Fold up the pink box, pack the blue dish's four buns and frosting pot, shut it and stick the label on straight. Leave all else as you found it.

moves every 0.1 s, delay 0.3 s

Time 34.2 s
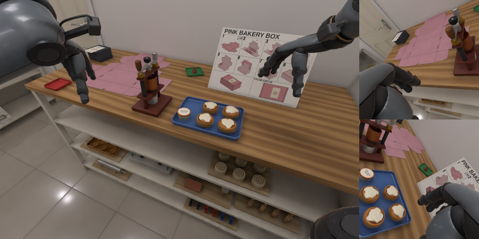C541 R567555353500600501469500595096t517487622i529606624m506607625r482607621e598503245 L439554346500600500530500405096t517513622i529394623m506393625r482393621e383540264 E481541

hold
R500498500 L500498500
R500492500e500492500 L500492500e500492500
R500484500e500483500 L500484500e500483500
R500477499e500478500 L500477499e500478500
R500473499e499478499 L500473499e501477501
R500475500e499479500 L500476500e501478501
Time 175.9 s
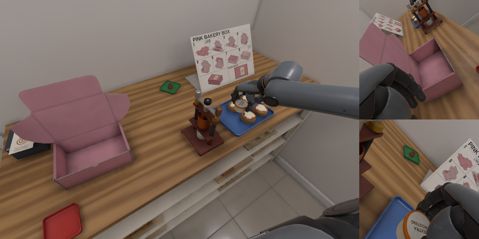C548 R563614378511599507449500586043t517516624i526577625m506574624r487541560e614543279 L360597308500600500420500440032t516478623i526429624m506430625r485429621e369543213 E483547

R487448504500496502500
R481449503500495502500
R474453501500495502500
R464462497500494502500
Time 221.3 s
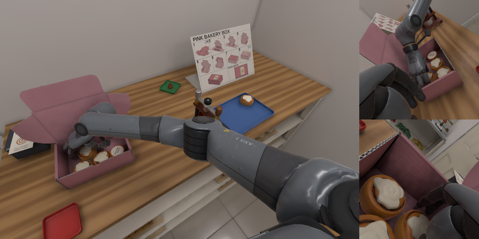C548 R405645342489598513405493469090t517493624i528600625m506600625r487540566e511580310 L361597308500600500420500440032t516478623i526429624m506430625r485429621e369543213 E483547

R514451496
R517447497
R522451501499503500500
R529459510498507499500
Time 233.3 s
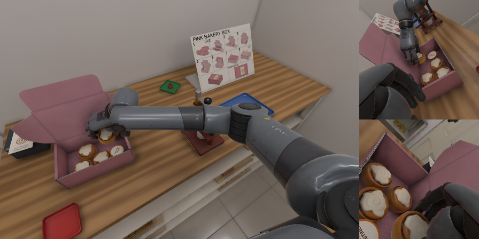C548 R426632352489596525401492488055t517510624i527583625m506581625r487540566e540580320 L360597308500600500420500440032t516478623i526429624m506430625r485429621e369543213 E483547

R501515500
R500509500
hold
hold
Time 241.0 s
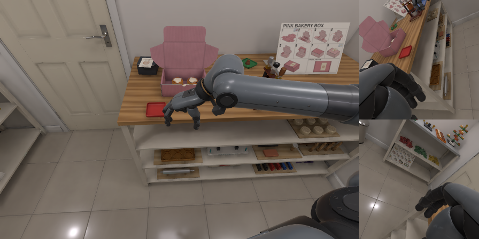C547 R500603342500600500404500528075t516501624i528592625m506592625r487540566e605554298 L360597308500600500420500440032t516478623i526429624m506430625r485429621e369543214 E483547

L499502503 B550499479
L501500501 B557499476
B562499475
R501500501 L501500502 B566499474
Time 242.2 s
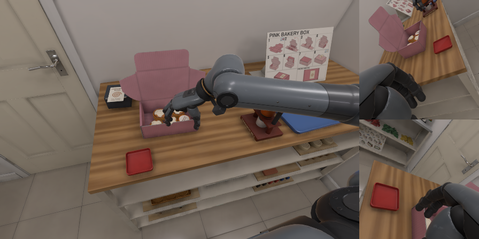C548 R500603341500600500404500528075t516501624i528592625m506592625r487540566e605554294 L361597308500600500420500440032t516478623i526429624m506430625r485429621e370544209 E483547

L500499497 B529499489
B519500494
B509500498
hold
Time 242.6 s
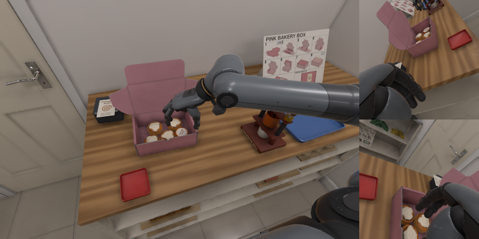C548 R500603341500600500404500528075t516501624i528592625m506592625r487540566e605554296 L361598308500600500420500440032t516478623i526429624m506430625r485429621e369544213 E483547

R500499497
hold
hold
hold
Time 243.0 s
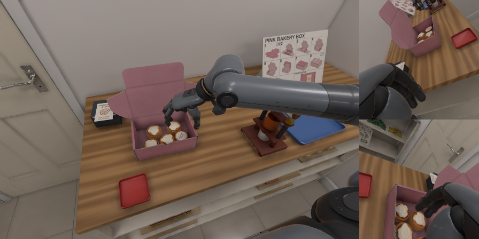C548 R500603342500600500404500528075t516501624i528592625m506592625r487540566e605554297 L360597308500600500420500440032t516478623i526429624m506430625r485429621e369544214 E483547

hold
hold
hold
hold
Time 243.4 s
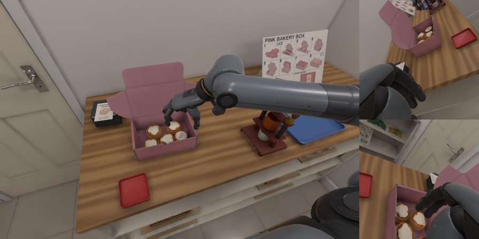C548 R500603341500600500404500528075t516501624i528592625m506592625r487540566e605554297 L360597308500600500420500440032t516478623i526429624m506430625r485429621e369543213 E483547

hold
Le499508500
Le499520498
Le498530499
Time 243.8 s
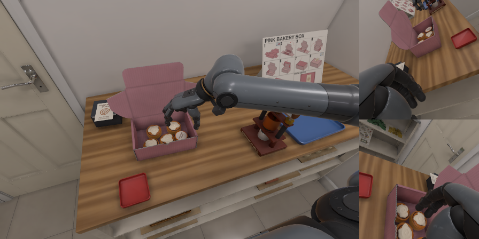C548 R500603342500600500404500528075t516501624i528592625m506592625r487540566e605554297 L360597308500600500420500440032t516478623i526429624m506430625r485429621e369543214 E483547

Le500535501
Le502540503
Le504541507
Le506540510
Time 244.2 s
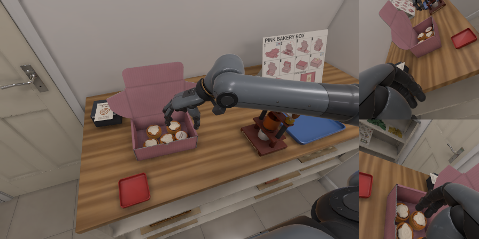C548 R500602342500600500404500528075t516501624i528592625m506592625r487540566e605553297 L360597308500600500420500440032t516478623i526429624m506430625r485429621e368550213 E483547

L500500500e508538513
L500500499e510538517
Le512536520
L500500500e514533523
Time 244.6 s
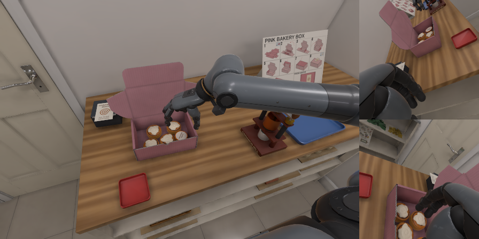C548 R500603342500600500404500528075t516501624i528592625m506592625r487540566e605554297 L360597308500600500420500440032t516478623i526429624m506430625r485429621e370568216 E483547

Le512524519
L500501500
hold
hold
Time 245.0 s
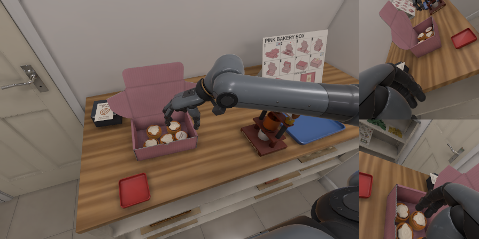C548 R500603342500600500404500528075t516501624i528592625m506592625r487540566e605554297 L360597308500600500420500440032t516478623i526429624m506430625r485429621e375584224 E483547

hold
Re499510500
Re499526498
Re495537498
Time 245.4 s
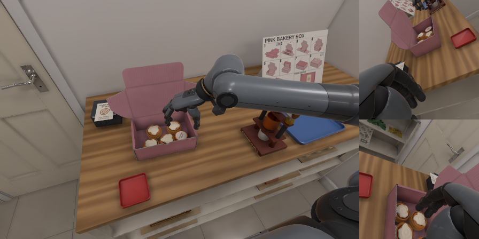C548 R500603342500600500404500528075t516501624i528592625m506592625r487540566e605554297 L360597308500600500420500440032t516478623i526429624m506430625r485429621e377586226 E483547

R500500500e494539497
Re490541497
Re486543496
Re482544495
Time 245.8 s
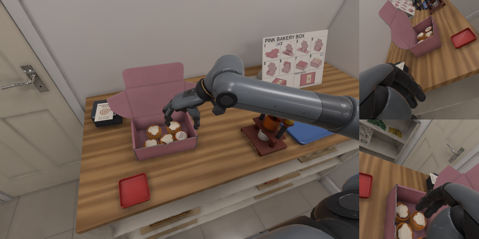C548 R500603342500600500404500528075t516501624i528592625m506592625r487540566e604563296 L360597308500600500420500440032t516478623i526429624m506430625r485429621e377586226 E483547

Re479543494
Re476541493
R500499501e472540492
R500499501501500500500e468538492
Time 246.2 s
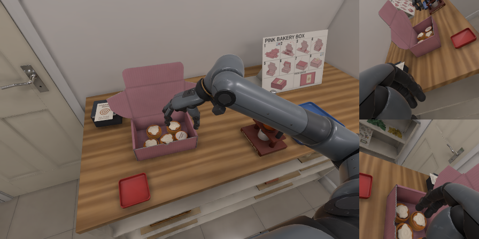C548 R500603341500600500404500528075t516501624i528592625m506592625r487540566e598581295 L360597308500600500420500440032t516478623i526429624m506430625r485429621e377586226 E483547

Re468534491
Re478520494
L500499500
R501500500
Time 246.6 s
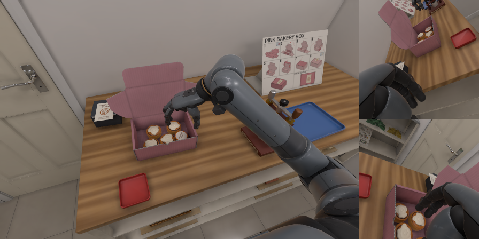C548 R500603342499600500404499528075t516501624i528592625m506592625r487540566e586599291 L360597308500600500420500440032t516478623i526429624m506430625r485429621e377586226 E483547

hold
hold
hold
Rt500498500i500502500m500502500r500500502
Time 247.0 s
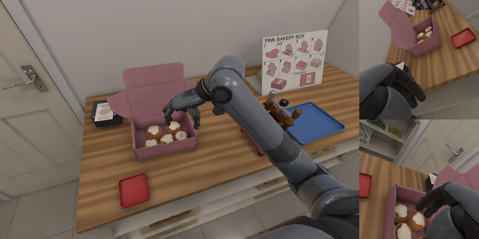C548 R500603342499600500404499528075t516501624i528592625m506592625r487540566e581604290 L360597308500600500420500440032t516478623i526429624m506430625r485429621e377586226 E483547

Rt500494500i501507500m500506500r500499516
Rt501489499i501510499m500510500r500514541
Rt501489499i501510499m500512500r497544551
Rt501492498i501507498m500509499r495559536
Rt500496499r496551513
Ri500501500m500502500
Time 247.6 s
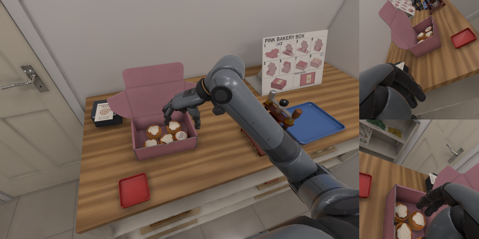C548 R500603342499600500404499528088t516495624i528599625m506598625r487540586e581604290 L360597308500600500420500440032t516478623i526429624m506430625r485429621e377586226 E483547

Rr499512498
hold
R502500502501501501500t500503501i499492501m500496500r500499499 L503499502500499499500i500499500r500501500
R510500512504505504500t500509502i499489501m500491500r501492500 L513495512498495493500t501496500i500501500m500501500e497494503
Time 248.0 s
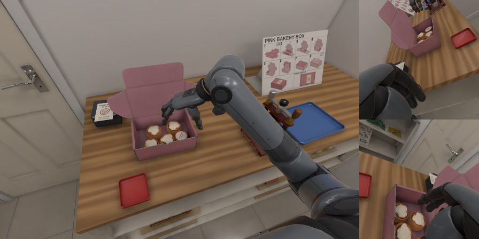C548 R500603342499600500404499528096t517487622i529606623m506607624r483600623e581604290 L360597308500600500420500440032t516478623i526429624m506430625r485429621e377586226 E483547

R519500522506509508500t500511502i499489501m500488500r501489500 L524491522496491488500t500498500e493486504
R523500527507511511500t500511501i499489500m500488500r501489500 L529489526496489486500t501497500i500501500e495488506
R523501528508512511500t500511500i499488500m500488500r501489500 L530489526496488485500t500501500e500497511
R521501527508512511500t500510500i499489500m500488500r501489500 L529490526496488485500
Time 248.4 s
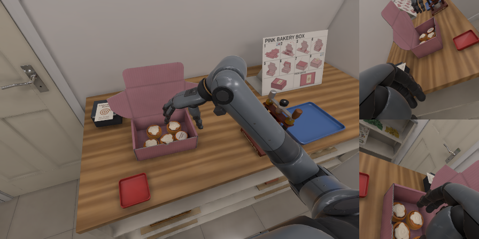C548 R502603344497600503405496531094t517490623i528598625m506603625r482603621e582605288 L363597310504600499422502438031t517477623i526429624m506430625r485430621e376585227 E483547

R520501527508512511500t500510500i499488500m500488500r501489500 L528490526497489485500
R520500527508512510500t500511500i499489500m500488500r501489500 L528490526497489485500
R521500527509512510500t500510500i500495500m500493500r501489500 L529490526496489485500
R521501528509512511500t500509500i500496500m500495500r500495500 L530491525496489485500
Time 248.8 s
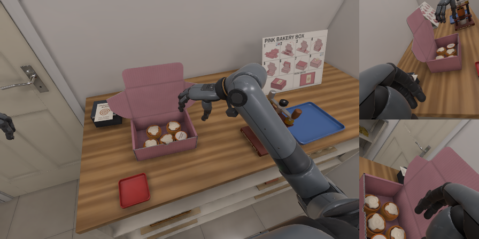C548 R510603354484598514412480544068t517503624i527586625m506589625r484590621e584609278 L374593319523597494433511427028t517475623i526430624m506431624r485430621e375583231 E483547

R521501528508512511500t500501500i500496500r500496500 L529491525497488486500
R520500528508512511500t500510498i499491498m500494499e486511490 L528491525497488486500
R519500528508512510500t500503500i500500499m500498500e485511492 L528491525496489485500
R519501528508512510500t500508499i500498500m500498500e485509495 L529491525496489485500
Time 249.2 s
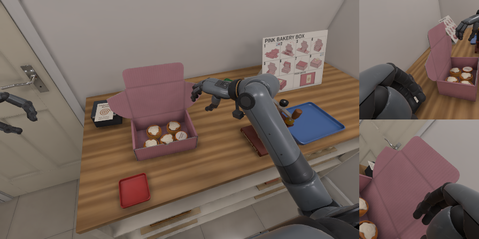C548 R520603368472591532428458555042t517517624i526575625m506576625r485575621e582613270 L390587332547588494451520415029t517476623i526430624m506431624r485430621e378586238 E483547

R520500529508512510500t500498500i500504501m500501500e484507497 L529491525497489486500
R519500529508511511500 L530491524497489486500
R517500526508510510500i500503500 L530491524496489485500
R510501515505507506500 L530492524496488485500
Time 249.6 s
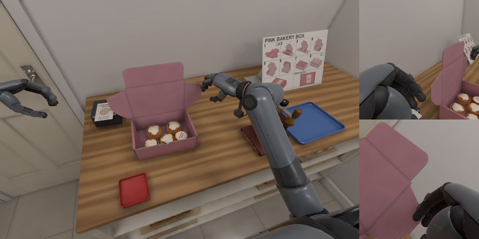C548 R528603381466581547446442561032t517523623i526571624m506572625r485574621e577617267 L403583343565576498471522407029t517476623i526430624m506431624r485430621e382590242 E483547

R503500505 L530492524497488486500
L530492524496488485500
L530491524496489485500
L531492524496489486500
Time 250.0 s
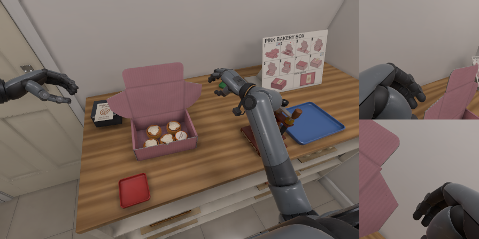C548 R535603391463571559462430561036t517521623i526573624m506573624r485574621e571619267 L415579352578562504489520403029t517476623i526430624m506431624r485430621e387594246 E483547

L532494524497489486500
L533497522497490488500
L534500519498493491500
L532503514499496495500
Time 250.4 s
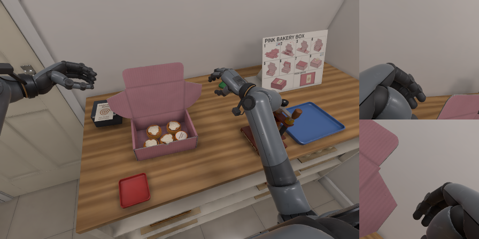C548 R535603392463571560463429561036t517520623i526573624m506573624r485574621e571619267 L431574364589543516512513402029t517476623i526430624m506431624r485430621e393598251 E483547

L530507511
L528509509500499499500
L525509507
L515505504
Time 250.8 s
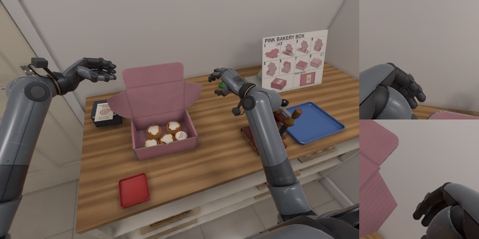C548 R535603391463571560463429561036t517520623i526573624m506573624r485574621e570619267 L445573372592531524523507403029t517476623i526430624m506431624r485430621e400602255 E483547

hold
hold
hold
hold
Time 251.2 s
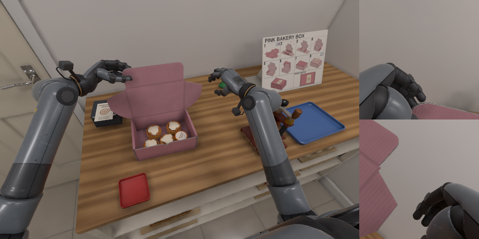C548 R535603391463571560463429561036t517520623i526573624m506573624r485574621e570619267 L455576375592530525524507403029t517476623i526430624m506431624r485430621e405604258 E483547

R501500500 L500501500
L499501500
hold
hold
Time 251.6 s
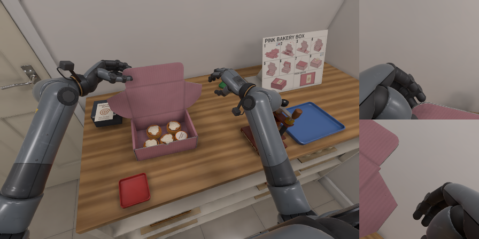C548 R535603391463571560463429561036t517520623i526573624m506573624r485574621e571619267 L455576375592530525524507403029t517476623i526430624m506431624r485430621e405604258 E483547

hold
hold
L500499499t500497500i500502500m500503500r500503500
L500498498t500496500i500504500m500505500r500505500
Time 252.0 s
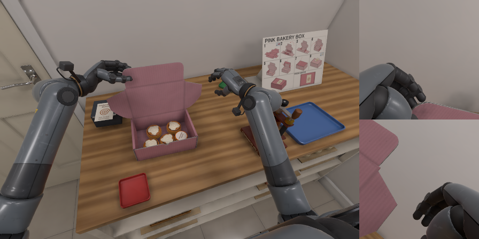C548 R535603391463571560463429561036t517520623i526573624m506573624r485574621e571619267 L455577375592530525524507403029t517476623i526430624m506431624r485430621e405604258 E483547

Lt500496500m500505500
Lt500496500i500504500m500505500r500505500
Lt500497500i500504500m500505500r500505500
Lt500496500i500504500m500505500r500505500
Lt500496500i500504500m500505500r500505500
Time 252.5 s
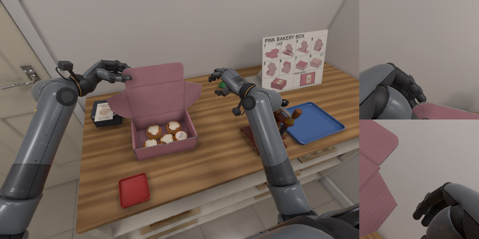C548 R535603391463571560463429561036t517520623i526573624m506573624r485574621e571619267 L455576375592530525524507403021t517472623i525434624m506436625r486434621e405604258 E483547

Lt500496500i500504500m500505500r500505500
Lt500496500i500504500m500505500r500505500
L500500499501500501500t500496500i500504500m500505500r500505500
L501500496507500502500t500496500i500504500m500505500r500505500
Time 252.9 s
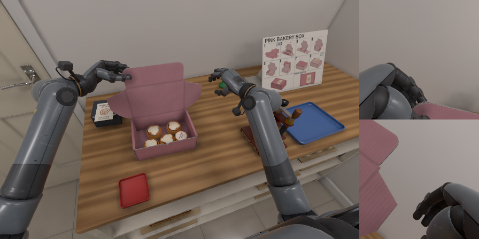C548 R535603391463571560463429561036t517520623i526573624m506573624r485574621e571619267 L455576375592531525524507403011t517468623i525439624m506442625r486441621e405604258 E483547

L502501493514500504500t500496500i500504500
L502503491518500505500t500496500i500504500m500501499
L502503491518500505500t500501500i500505500m500500499r500501500
L503503491518500505500t500494498i500503499m500503499r500504500
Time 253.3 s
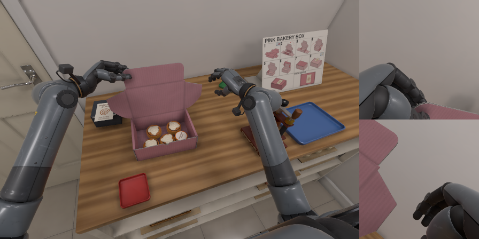C548 R535603391463571560463429561036t517520623i526573624m506573624r485574621e571619267 L455576374591531526524511404003t517464623i524443624m506447625r487446621e405605256 E483547

L503504492518500505500t501483494i499509496m500506498
L503505492518501505500t502473488i499515493m500509496
L503506492518501505500t502473487i499518492
L502507492518500505500i498520491m500509495r500501500
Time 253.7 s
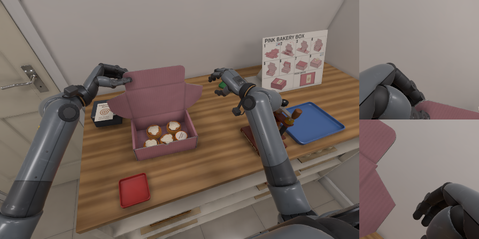C548 R535603392463571560463429561036t517520623i526573624m506573624r485574621e571619267 L456577370589528536522541412000t518462623i524444625m506449624r487450621e406609250 E483547

L502509493517500505500
L502510494517500505500t501475488
L502512494518500506500t500476489i498522490
L502514494518501506500
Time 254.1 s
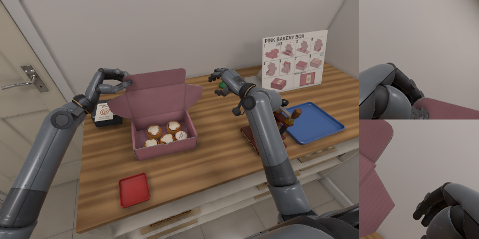C548 R535603392463571560463429561036t517520623i526573624m506573624r485574621e571619268 L457578367588524542519562424000t519459623i524443625m506449624r487452621e404610245 E483547

L502516495517501506500
L501517497517500506500e522508502
L501518498518500506500t499479490i498524489m500510495e514504504
L500518499518501506500e510501507
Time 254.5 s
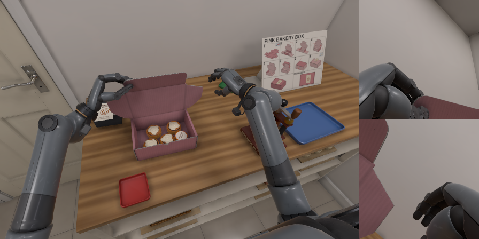C547 R535603392463571560463429561036t517520623i526573624m506573624r485574621e570619268 L458580364586516548514583446000t520457622i525441626m506449624r487452621e414616244 E483547

L500517500517501506500t499479490m500513494r500506497e507499509
L500516499517500505500e503498509
L500516499517500505500t500477489i498520491e502496510
L500517500517500505500e504495514
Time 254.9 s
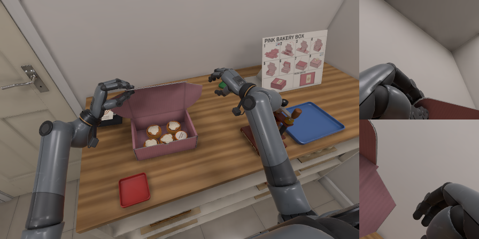C547 R535603392463571560463429561036t517520623i526573624m506573624r485574621e571619268 L458584362585509552507595471000t519458622i524443625m506447625r487450622e421618245 E483547

L500517501517501505500
L499517502517501505500
L499517503517500505500
L499517504516500505500t500476489i499517492m500513493
